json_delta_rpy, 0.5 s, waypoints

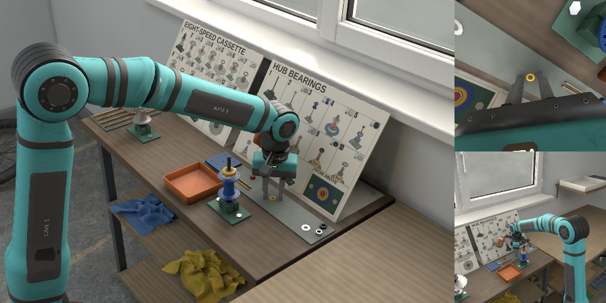R 684 -66 18, 0 0 -100, -73 68 0, 29. Camera -57 -912 873, 48 69 -54, 82 -58 0

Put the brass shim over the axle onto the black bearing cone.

{"arm": {"position": {"x": -0.1, "y": 0.4, "z": -1.5}, "rotation": {"roll": -0.1, "pitch": -0.1, "yaw": 0.0}, "grip": 0.24}}
